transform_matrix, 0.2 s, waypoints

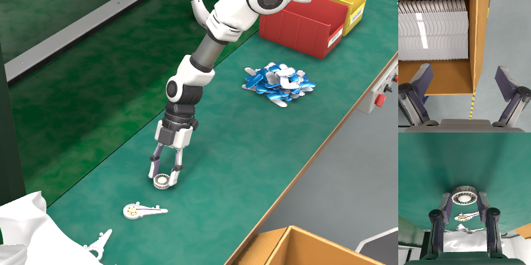R 502 -656 773, 42 4 -91, -9 100 0, 40. L 563 247 979, 0 0 -100, 0 100 0, 96. Camera 1451 12 1875, -66 -40 -64, -55 83 4
right matrix: -0.902 -0.089 0.423 0.502 -0.079 0.996 0.041 -0.656 -0.425 0.003 -0.905 0.773; gripper: 0.040
left matrix: -1.000 0.001 -0.002 0.563 0.001 1.000 0.002 0.247 0.002 0.002 -1.000 0.979; gripper: 0.096

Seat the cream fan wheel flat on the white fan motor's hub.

right matrix: -0.905 0.040 0.423 0.553 0.036 0.999 -0.018 -0.658 -0.424 -0.001 -0.906 0.808; gripper: 0.031
left matrix: -1.000 0.001 -0.001 0.563 0.001 1.000 0.001 0.247 0.001 0.001 -1.000 0.979
